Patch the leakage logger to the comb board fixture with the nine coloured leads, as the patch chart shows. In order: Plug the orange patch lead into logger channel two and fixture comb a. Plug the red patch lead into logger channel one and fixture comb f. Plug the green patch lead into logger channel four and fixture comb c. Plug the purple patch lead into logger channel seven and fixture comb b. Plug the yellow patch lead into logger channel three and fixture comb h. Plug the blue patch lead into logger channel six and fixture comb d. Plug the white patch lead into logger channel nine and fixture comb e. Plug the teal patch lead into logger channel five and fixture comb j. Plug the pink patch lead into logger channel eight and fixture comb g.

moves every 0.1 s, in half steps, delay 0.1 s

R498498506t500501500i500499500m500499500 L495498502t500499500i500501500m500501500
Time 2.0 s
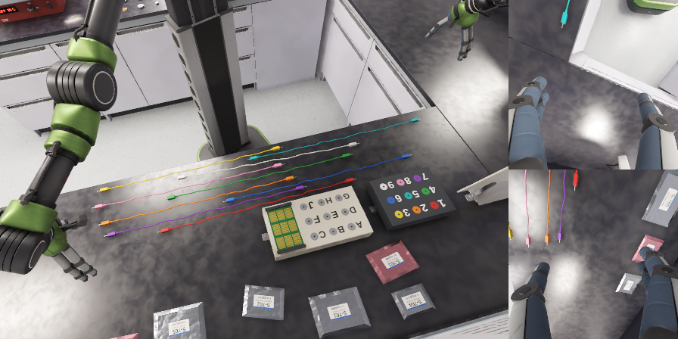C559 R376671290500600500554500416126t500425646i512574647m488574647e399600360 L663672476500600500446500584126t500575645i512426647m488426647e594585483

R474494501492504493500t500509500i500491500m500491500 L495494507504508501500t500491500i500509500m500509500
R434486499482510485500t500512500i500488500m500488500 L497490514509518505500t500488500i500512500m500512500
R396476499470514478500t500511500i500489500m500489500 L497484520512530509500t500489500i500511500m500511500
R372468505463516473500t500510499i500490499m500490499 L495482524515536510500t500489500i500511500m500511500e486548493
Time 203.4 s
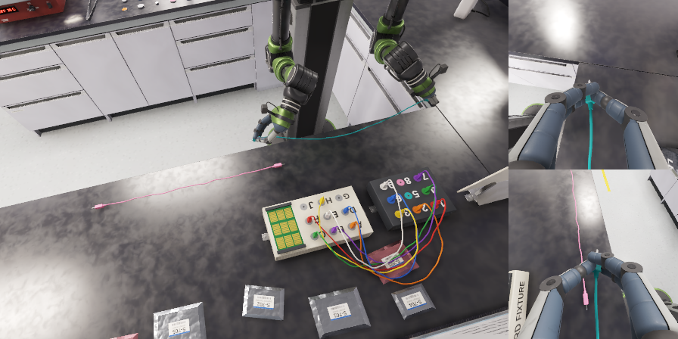C559 R490691390433574492485497599000t500496644i512501644m488516648e511688488 L644691429564574523532503405000t500505644i512500645m488484647e620688508

hold
hold
R504494496498504496500 L498496494498496502500
R509490486496508492500 L495490484492492506500
R517480471491516482500 L489480466485484513500
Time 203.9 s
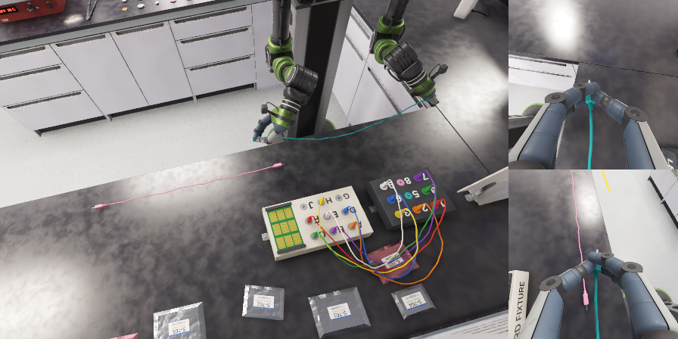C559 R490691390433574492486498599000t500496644i512501644m488516648e512688486 L644691429563574524533502406000t500505644i512500645m488484647e620688506

R526474459487522475500 L484472449477478519500
R532466449483528467500 L480466435471472523500
R536464443483530465500 L479464429469470525500
R538462441481532463500 L479462427467468525500
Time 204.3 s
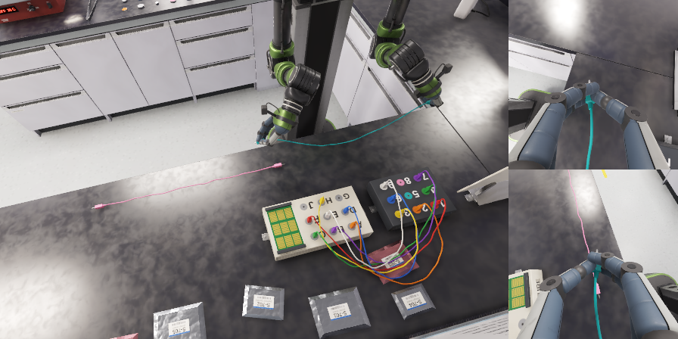C559 R494688384441581494496504600000t500496644i512501644m488516648e513688478 L642688422554581522542496409000t500505644i512500645m488484647e618688498

R538460441481532463500 L479460429467468525500t500490496m500518492
R538460443481532461500 L479460429467466525500
R538460443481532461500 L479460429467466527500
R538462443481532461500 L479462427467466527500
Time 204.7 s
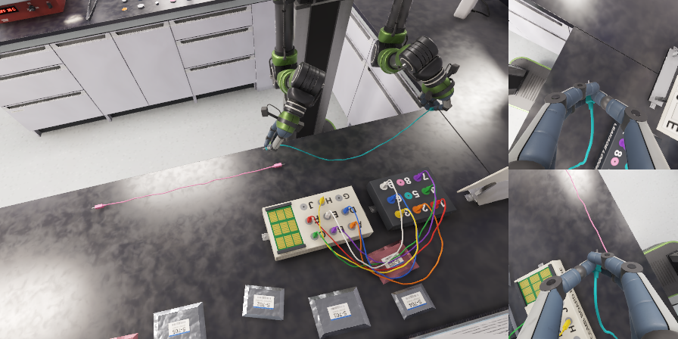C559 R501681373461592495518513597000t500496644i512501644m488516648e516686458 L638681408537592513561487422000t500505644i512500644m488485647e616685480

R538462441481532463500t500509496m500481491 L479462427467468527500
R536462441481532463500 L479462427467468525500
R536460441481532463500 L479462429467468525500
R536462443481532463500 L479462429467468525500
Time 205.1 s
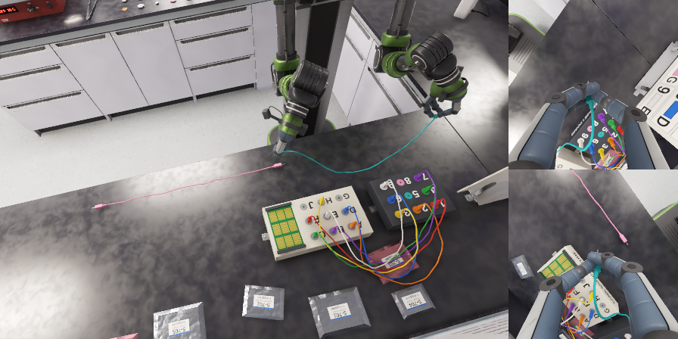C559 R507676365477597491536517592000t500495644i512501644m488515647e517683449 L635676397524597503575484435000t500505644i512500644m488485647e616682472

R538462443481532463500 L479462429467468527500
R538462445481532461500 L479462429467468527500
R538462443481532461500 L479462429467466527500
R538462443481534461500 L479464429467466525500
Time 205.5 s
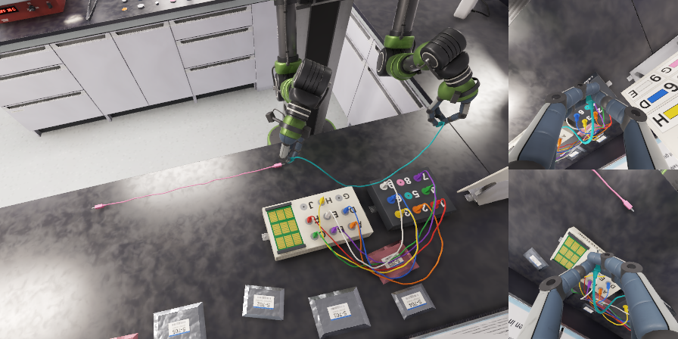C559 R513671355496599484555516582000t500495644i512500644m488515647e518679439 L631671385511599488587485453000t500505644i512500644m488485647e616677462

R538466441483532463500 L479466429467468525500
R539472435487528469500 L479472421473472523500
R537482423493524476500 L479482411481476519500
R538498405501516484500 L480498391493484516500
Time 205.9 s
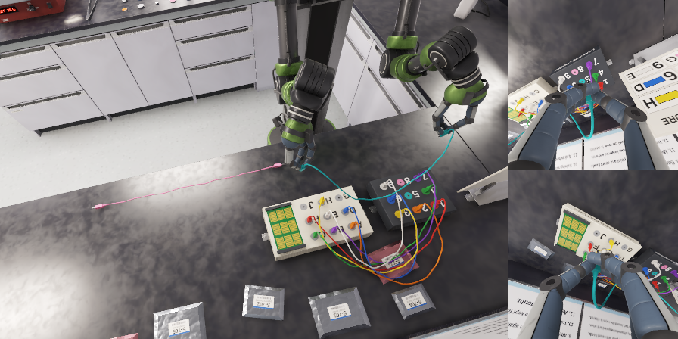C559 R521665344513596474573508568000t500495644i512500644m488515647e519674429 L627665370500596471596492473000t500505644i512500644m488485647e615671453

R536516387508510492500 L481516373504490510500
R535528373514504499500 L481528361512496508500t500487494i500508496m500519492
R533532367518502503500t500514493i500492496m500479491 L484534357518498507500t500484492i500511494m500522490
R531534371518500505500t500517491i500490494m500477489 L483534359518500505500t500481489i500513492m500525488
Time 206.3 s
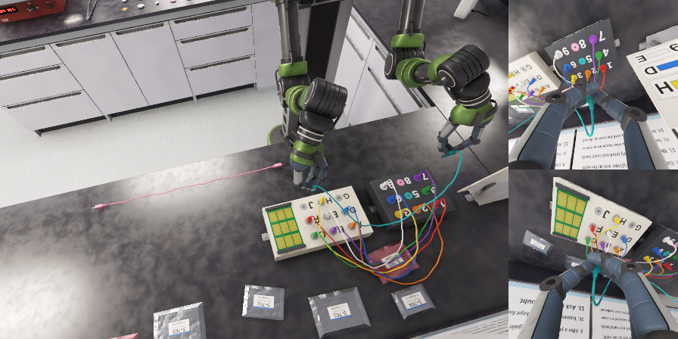C559 R526667328517596477577502564000t500495644i512500644m488515647e521667420 L624667353497596472598497479000t500505644i512500644m488485647e615664443

R529534381516500505500t500522487i500486491m500473486 L483536367518500505500t500477486i500516490m500528486
R521542419t500524485i500484490m500471485 L484542401508500502500t500474483i500518488m500531483
R511552462500500502500t500526483i500483489m500468483 L482552441498500500500t500474483i500519488m500532482
R497566524486500497500m500468482 L482566497486502497500
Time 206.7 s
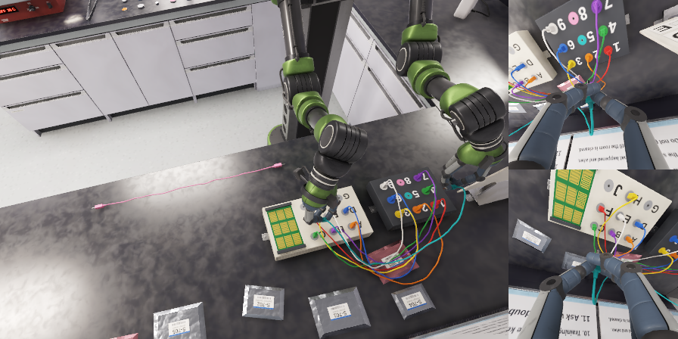C559 R531674307514598487577497564000t500496644i512498643m488515647e524653406 L621674329494598482598502480000t500504643i512502643m488485647e613644426

R483576575474500495500t500524485i500485491m500469483 L480576541474502495500
R474582613464500493500t500519490i500490494m500473487 L479582573466502493500t500479488i500514492m500529485
R471582629460500492500t500513494i500494497m500477490 L481582587460500490500t500484492i500510494m500525488
R471580629458500490500t500512495i500495497m500478490 L483580589458500490500t500490496i500506497m500520491
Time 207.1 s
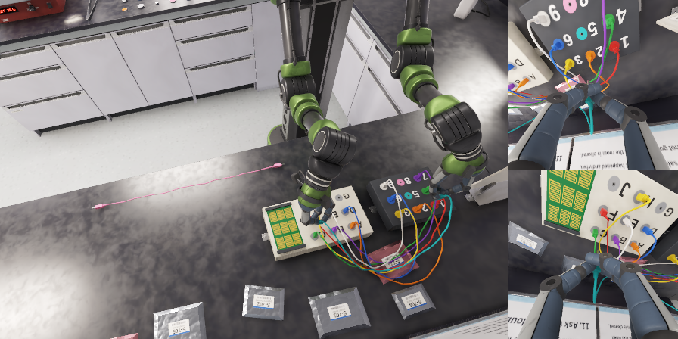C559 R528686317517595474577504564000t500496644i512498643m488515647e521672426 L618686334497595469598497479000t500504643i512502643m488485647e612661441

R473576623460500490500t500516492i500492496m500476489 L483578585460500490500t500491496i500505497m500519491
R478568599468500491500t500520489i500489493m500474487 L487570568466500493500i500505497m500519492
R485558573476500495500t500515492i500492495m500477489 L490560550476500495500
R492544542t500509496i500496498m500481492 L495544528486500497500
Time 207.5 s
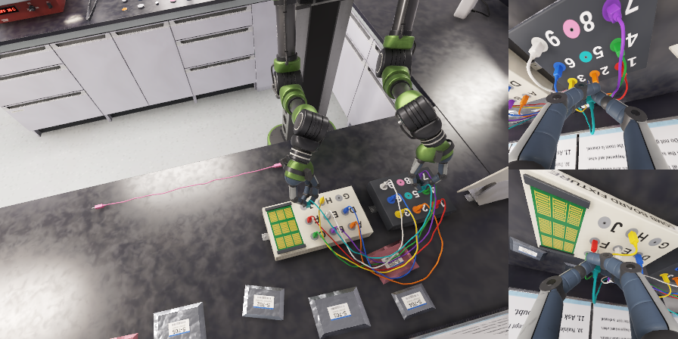C559 R524697334521587456578512562000t500495644i512499643m488515647e517683449 L615697345501587451597488481000t500506645i512501644m488485647e611674458

R497530520 L497532514
R500516506
hold
hold
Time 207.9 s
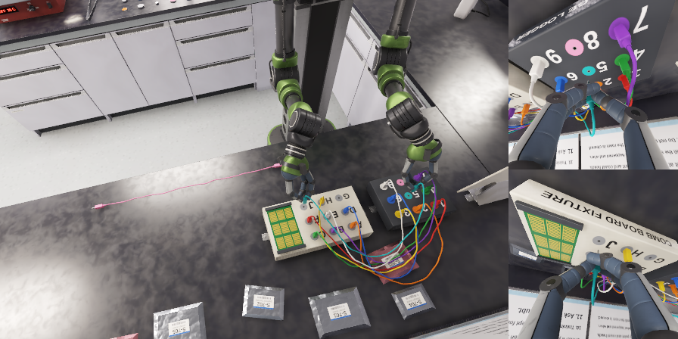C559 R523703339522585451578515561000t500495645i512499644m488515647e515686458 L615703348502584446597486482000t500506645i512501644m488485647e612678464

L500500504
R502498504
hold
L502498502
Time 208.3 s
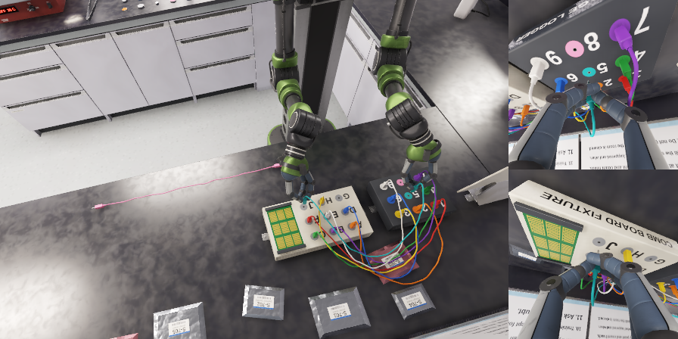C559 R523704339522585451578515561000t500494645i512499644m488515647e515686459 L614704348502584446597486482000t500506645i512501644m488485647e612678465

hold
R500498502
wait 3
R502502502 L502500502500500498500
R502506502500500502500 L502506502500500496500
R502512502500500506500 L502512502500500494500
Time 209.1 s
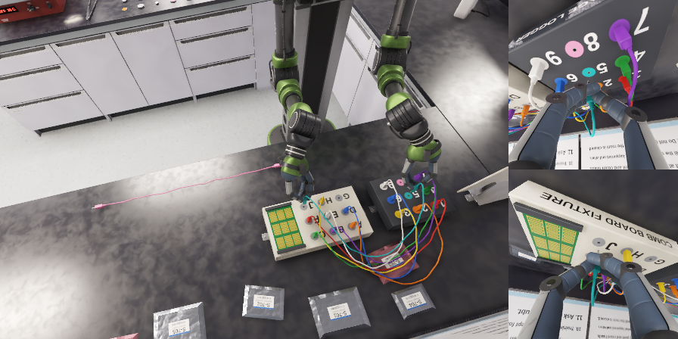C559 R523704339522585451578515561000t500494645i512499644m488515647e515686459 L615704348502584446597486482000t500506645i512501644m488485647e612678465

R502516502500500508500 L502518500500500494500
R504518502500500508500 L502520500
R504518502 L502520500500500496500t500486493m500515495
R502516502 L500518502
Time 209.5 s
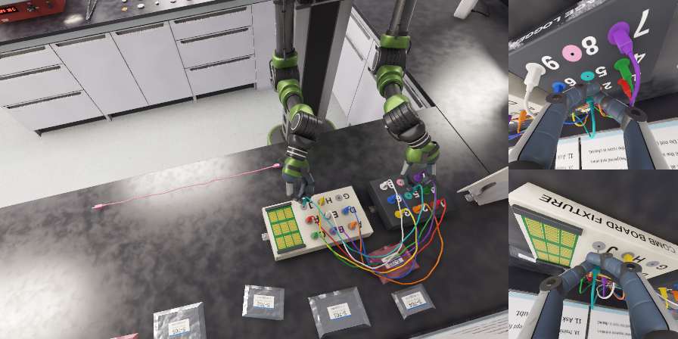C559 R524707339519585451577518561000t500494645i512499644m488515647e516686459 L615707348505584447597483481000t500506644i512501644m488485647e612678465

R500514502 L500516502
R500512502 L500512502
R500508502 L502508502
R500506502 L502506502
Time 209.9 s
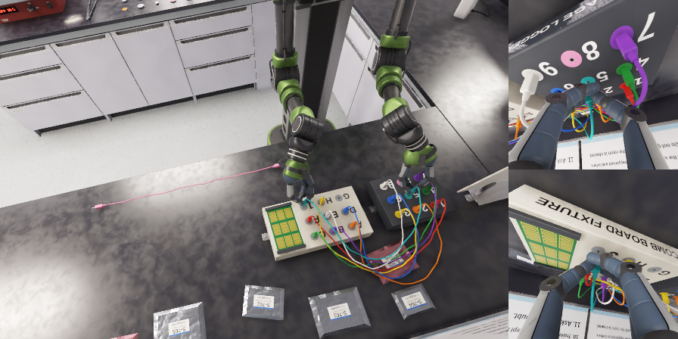C559 R524709339518585451577518561000t500494645i512499644m488515647e516686460 L615709348506584447597482481000t500504644i512501644m488484648e611678465

Rt500512494i500495497m500480491
Rt500515492i500492495m500478489 Lt500484491i500509495m500519492
Rt500519490i500490494m500475488 Lt500481488i500512493m500522490
Rt500521487i500487492m500473486 Lt500478486i500514492m500524489
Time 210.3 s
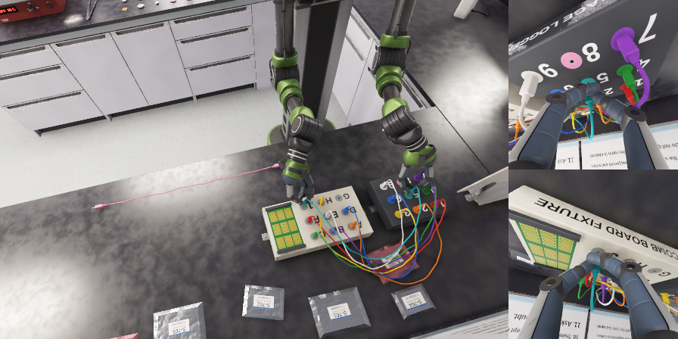C559 R524709339518585451577518561000t500495644i512499643m488515647e516686460 L615709348506584447597482481000t500504644i512501644m488484648e612678465

Rt500524485i500486491m500471484 Lt500476484i500516490m500527487
R502504502t500526483i500484490m500468483 L502502502t500472481i500519488m500531485
R502506500m500468482 L502506502500500502500
R500512500500500498500 L502510502t500473481
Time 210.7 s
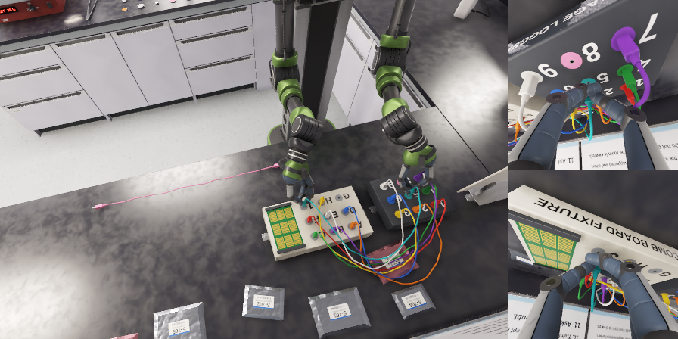C559 R524709339519585451577518561000t500496644i512497642m488515647e516686460 L615710348506584447597482481000t500503643i512502643m488484647e612678465

R500516500500500496500 L504516500500500504500
R498520500 L504520500498500506500
R500524500500500494500 L506526500498498506500
R500526500500500494500 L504528500498498506500
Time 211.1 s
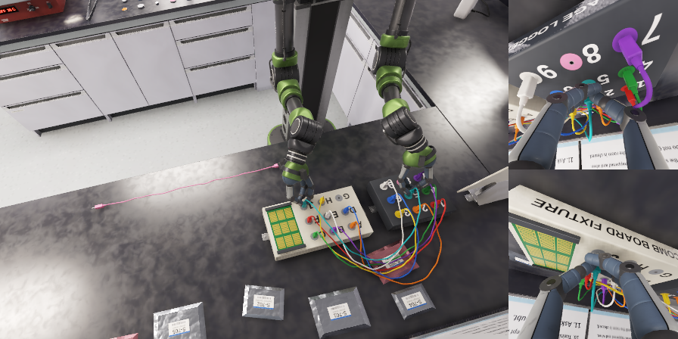C559 R524711338520585451577517561000t500496643i512497642m488515646e515686460 L615711348504584446597484482000t500502642i512503643m488484648e612679466

R500528500 L504528500500500506500
R500524498
hold
R500520500502500500500t500524485 L502520500
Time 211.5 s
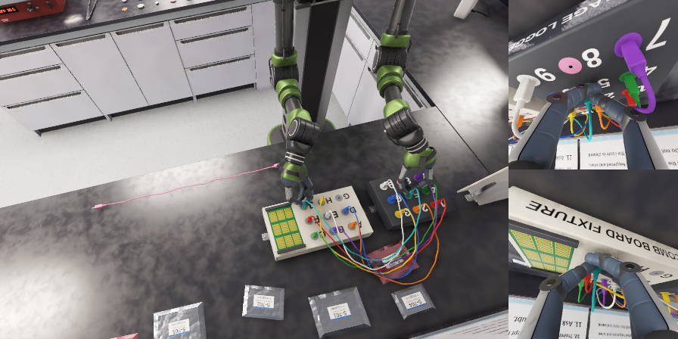C559 R523712338523584450578516561000t500496643i512497642m488515646e515686460 L615712348501583444597487482000t500502642i512503643m488484647e613679466

hold
hold
hold
R500512500t500527481m500471487 L502512500
R500506502 L502506502
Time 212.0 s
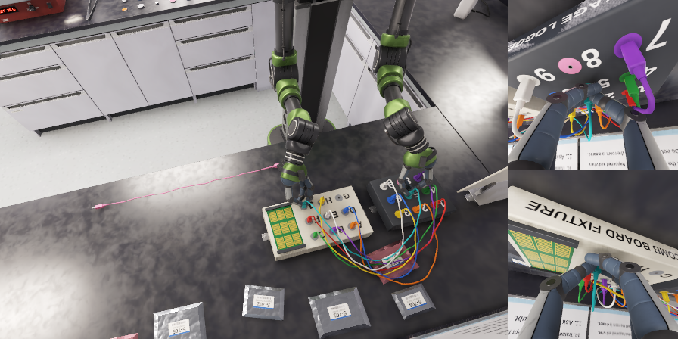C559 R523712338523583450578515561000t500497643i512497642m488515646e515686461 L615712348501583444597487482000t500502642i512503643m488484648e613679466

R500500502 L502498502
R502494502m500470485 L502494502
R502494504 L502494502
R500494504
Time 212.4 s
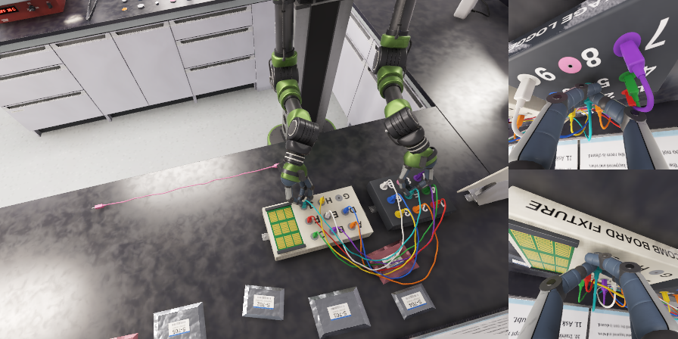C559 R523712338523584451578515561000t500497642i512497642m488516647e515687460 L615712348501584445597487482000t500502642i512503643m488483648e613679466

Rt500524484i500487492m500471486
Rt500519489i500491495m500475489
Rt500514493i500495498m500480492
Rt500515492i500494497m500479491
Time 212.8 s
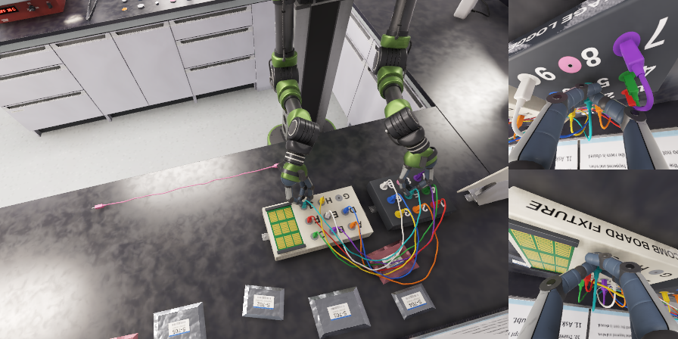C559 R523712338523584451578515561000t500497643i512498642m488516647e515687461 L615712348501584445597487482000t500502642i512503643m488483648e613679466

Rt500508496i500496498m500489496 Lt500478485i500514491m500529486
R500498502t500501499i500499499m500499500 L502498502t500492494i500501497m500517492
Rt500499499i500500499m500501500 Lt500510502i500485503m500504498
R502500502t500498499i500502499m500502499 Lt500517503i500480503m500499499
Rt500497499i500503499m500503499 Lt500517503
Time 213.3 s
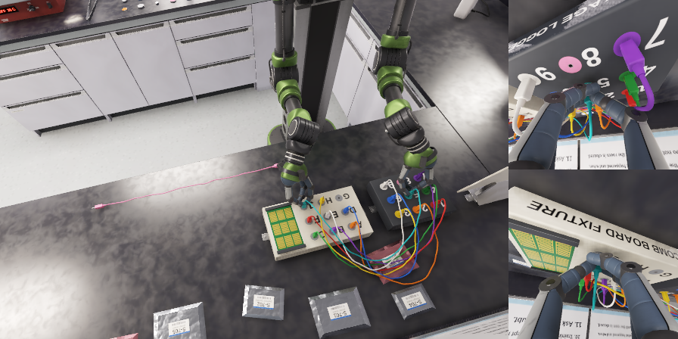C559 R523712338523584451578515561000t500495644i512499643m488518648e515687461 L615712348501584445597487482000t500504642i512499643m488483647e613679466

Rt500491501i500512502m500506499 Li500489502m500499499
R502496502t500489502i500515503m500506499 L500496502
R504488502i500515504m500503500 L498488504500498498500t500503501
R504482504t500494502m500498500 L494482502t500501501i500498501m500501499
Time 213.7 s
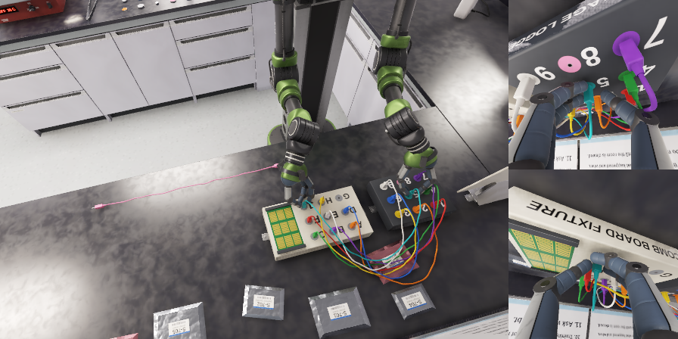C559 R523712338522584451578515561010t500488644i512507644m488523647e515687461 L615712348501584445597487482021t500520645i512484646m488481647e613679466

R506478504i500505502m500494500 L492476502502498496500
R506482504500498498500t500498501i500503501 L494480502
R504488502 L496486502t500499500
R502494502t500499500 L500492502m500500501
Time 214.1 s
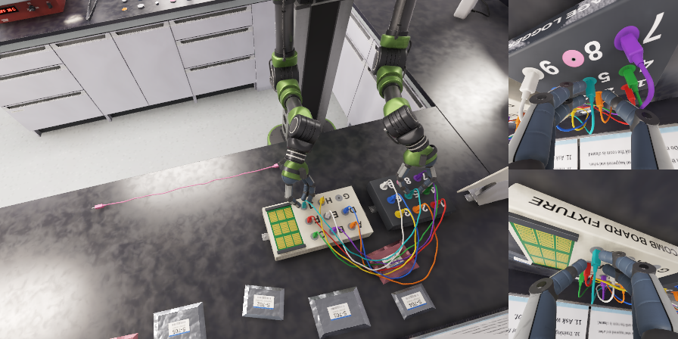C559 R524709339523584451578515561019t500482645i512517646m488520647e515686460 L614709348503584446597485483022t500521646i512482647m488482646e612678465

R500496502500500500500 Lt500499500
hold
hold
R502492504 L500492504
R500482508 L500482506
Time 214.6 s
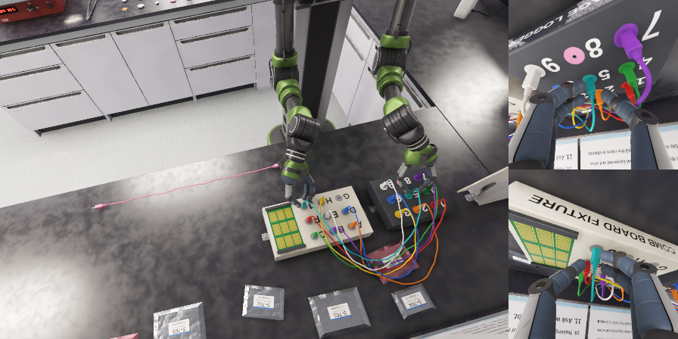C559 R524708339523584451577514562020t500481646i512517647m488518646e515686460 L614708348503584446597485483021t500520646i512482647m488482647e612678465

R497464514 L497464514
R495444526 L495444526
R492422544 L490422544
R488408560500500502500 L488410560
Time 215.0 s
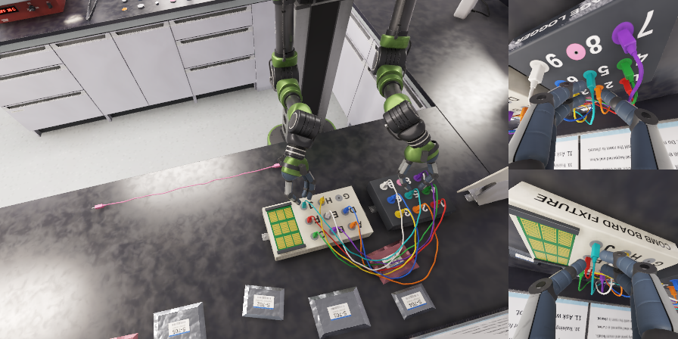C559 R524704340523584451578514562020t500481646i512517647m488518646e515686460 L614704349503584446597485483021t500520646i512482647m488482647e612679465

R481410569502496506500 L487412574504504496500
R475424571506492510500 L489426578510508492500
R472452559511486518500 L497450570519514487500
R468476545515482527500 L504476560525520481500
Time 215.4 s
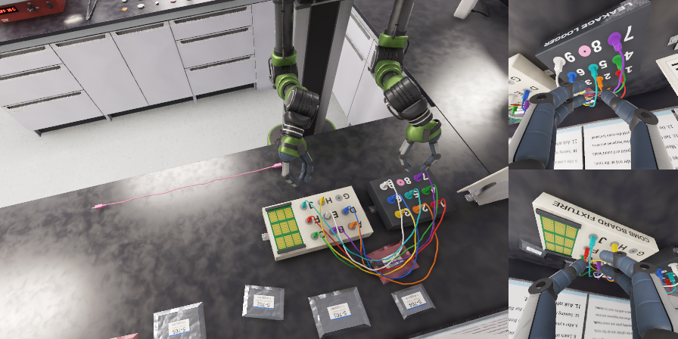C559 R521690350522585452576516563020t500481646i512517647m488518646e514687463 L612690359504585447597484481021t500520646i512482647m488482647e611680469

R467496531517476535500 L510496548531524477500
R467506523519474539500 L514508543533526475500
R465512521520472541500 L514512541535526473500
R465514521520472541500 L516514541535528473500
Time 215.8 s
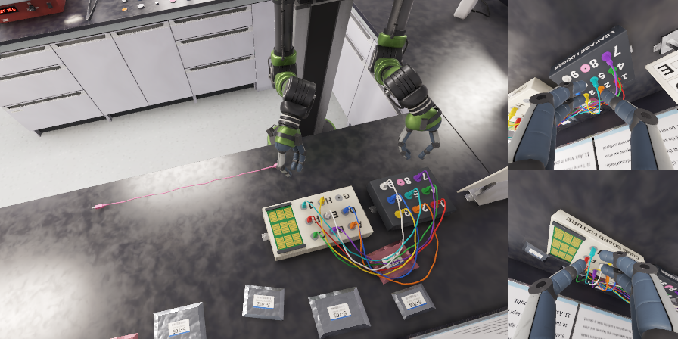C559 R515688356512591461565522573020t500481646i512517647m488518646e514687464 L613688368508591460592477467021t500520646i512482647m488482647e611681471

R465514521520472541500 L514516541537528473500
R465514519520472541500 L516516541537528473500
R465514519518474541500 L514516541537528473500
R465516519518474541500 L517516539535528471500
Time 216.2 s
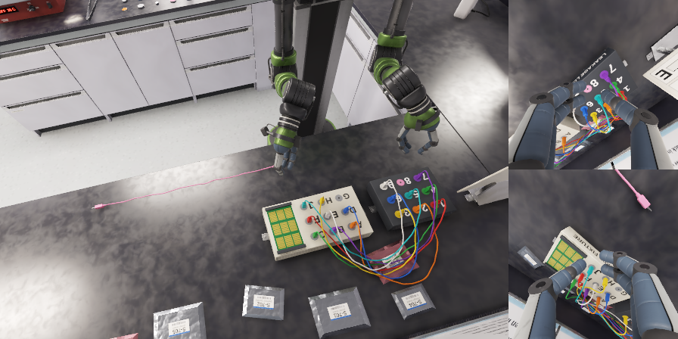C559 R508691359494596474545526586020t500481646i512517647m488518646e514687463 L615691376518596480580473446021t500520646i512482647m488482647e611681471

R465516521518472541500 L515516539535528471500
R465516521520472541500 L514516541535528473500
R467516521520472541500 L514516541535528473500
R467516521520472541500 L514518541535528473500
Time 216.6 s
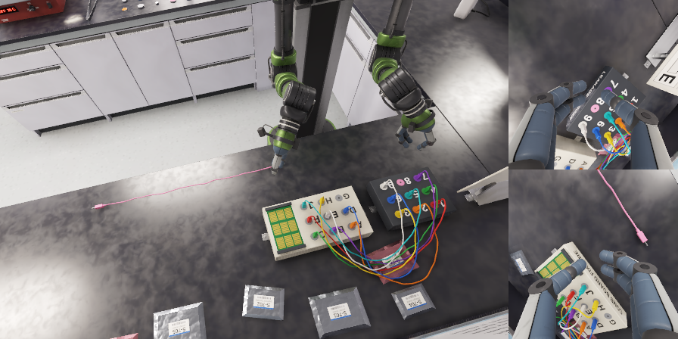C559 R502694362475595482525525594020t500481646i512517647m488518646e514687465 L618694382531595495566475429021t500520646i512482647m488482647e610682473

R467516521520472541500 L514518541535528473500
R465516521520472541500 L514518541537528473500
R465516521519472539500 L514516543537528473500
R465516521519472539500 L514518543535528473500
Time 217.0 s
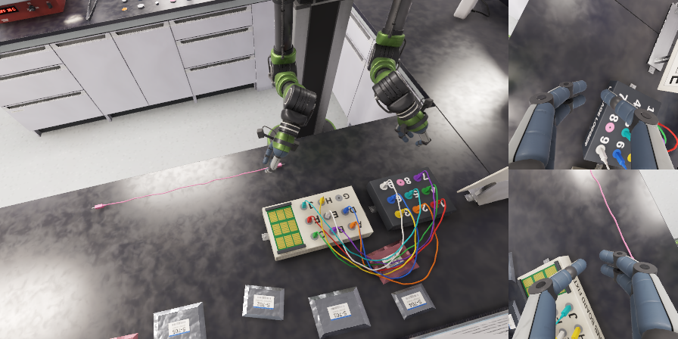C559 R496697365456589487505517598020t500481646i512517647m488518646e514688468 L620697389545589508550482415021t500520646i512482647m488482647e610683476

R465518521519472539500 L514518543535528473500
R465518521520472541500 L514518541535528473500
R465518521520474541500 L514518541535528471500
R465518523520474541500 L514518541535528471500
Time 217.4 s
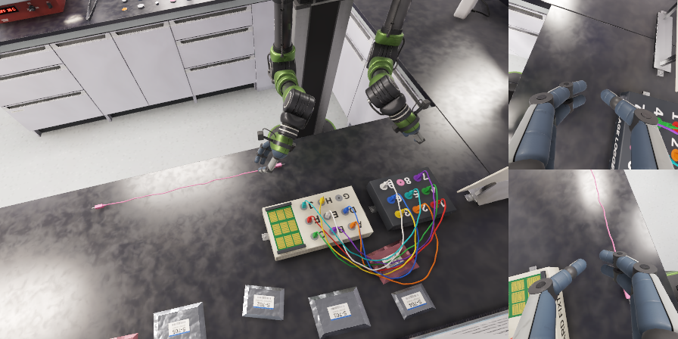C559 R490699368440579487487506599020t500481646i512517647m488518646e513688474 L623699395559579517534494406021t500520646i512482647m488482647e611684481

R465518523518472541500 L514520543535528473500
R465518523518472541500 L516520545535528473500
R463520523519472539500 L516522547535526475500
R459524524517476537500 L518524551533524475500
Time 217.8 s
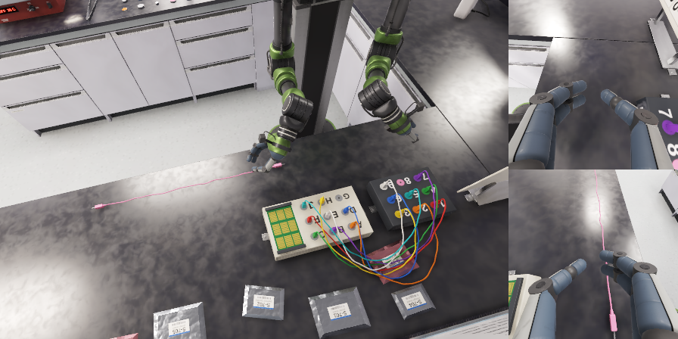C559 R484702371425565485472491596020t500481646i512517647m488518646e513688480 L625702402573565520519509402021t500520646i512482647m488482647e612686487

R453532528515480531500 L522532555527520481500
R447538530511486522500 L524538559519516485500
R451538530 L522538555512510490500
R461530525502496506500 L518532547
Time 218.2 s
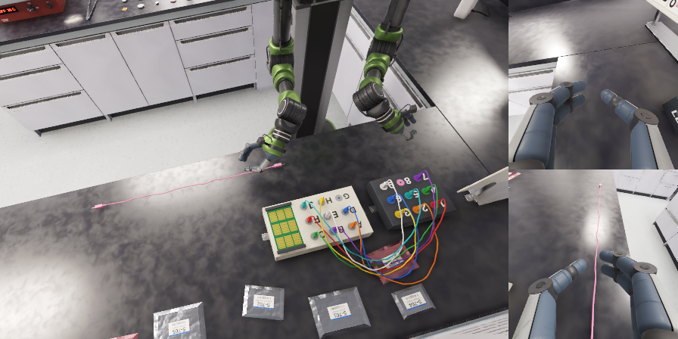C559 R477706375418554481465479591020t500481646i512517647m488518646e513688486 L628706409581554521511521403021t500520646i512482647m488482647e614687493

R475520515 L511520530
hold
hold
hold
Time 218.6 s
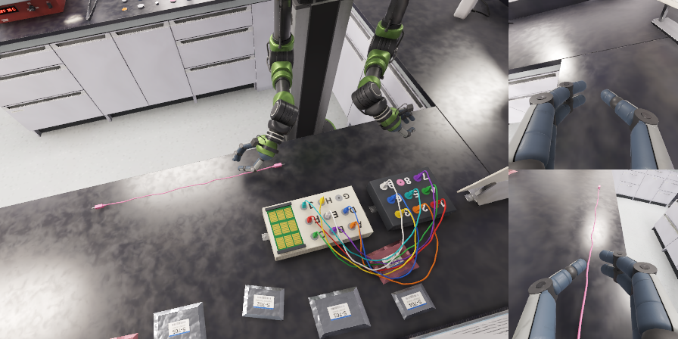C559 R472711377417552480464477591020t500481646i512517647m488518646e513688490 L630711415583552520509524403021t500520646i512482647m488482647e617688499

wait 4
L500500502
hold
hold
L500500502 B500498500
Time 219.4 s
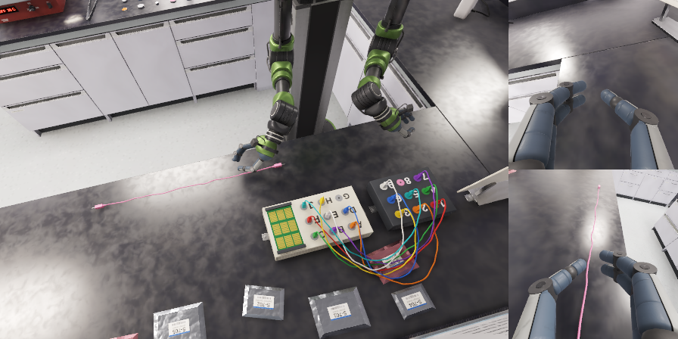C559 R471711377417552480464477591020t500481646i512517647m488518646e513688490 L630711415583552521509524403021t500520646i512482647m488482647e617688499

B500493500
B500485500
B500477500
B500469500
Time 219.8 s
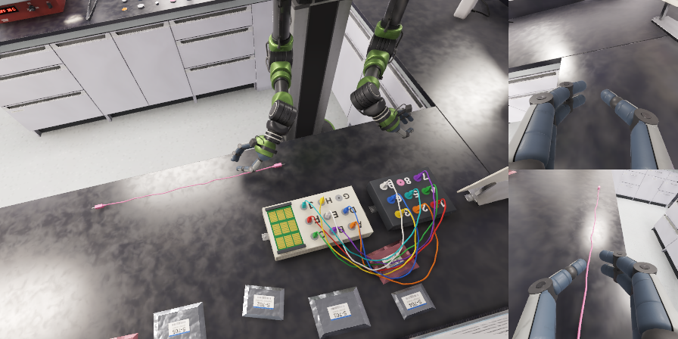C559 R470710377417552480464477591020t500481646i512517647m488518646e511688489 L629711415583552520509524403021t500520646i512482647m488482647e614688499

B500462501
B499455501
B499448501
B499443500
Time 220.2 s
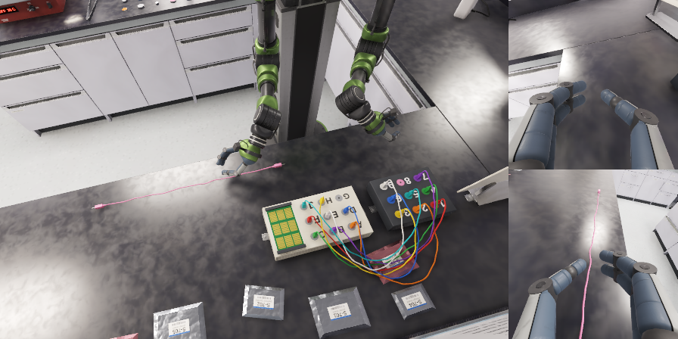C559 R455711373417552480464477590020t500481646i512517647m488518646e496688486 L614711411583552521509524403021t500520646i512482647m488482647e600688495

B500439500
B500435500
B500431501
B500429501
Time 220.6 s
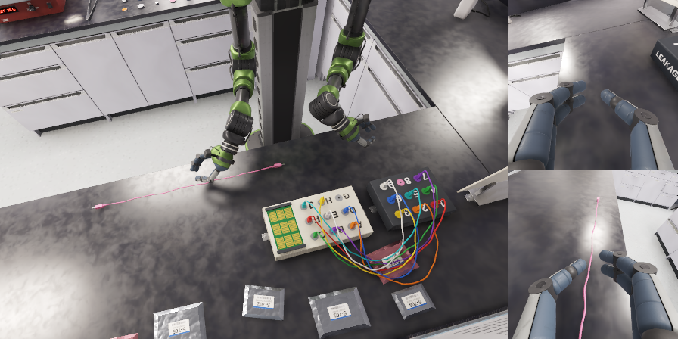C559 R431711367417552480464477590020t500481646i512517647m488518646e472688480 L590711405583552521509524403021t500520646i512482647m488482647e576688489

B500428501
B499428501
B499428501
B499430501
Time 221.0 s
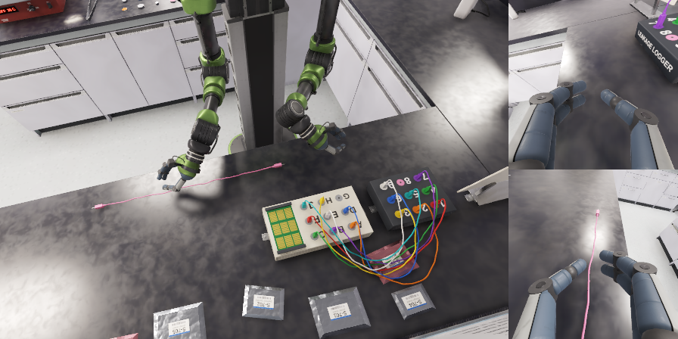C559 R399711358417552480464477590020t500481646i512517647m488518646e436688470 L557711397583552521510524403021t500520646i512482647m488482647e540688480

B500432500
R502498502 B500436500
B500440501
B499445501
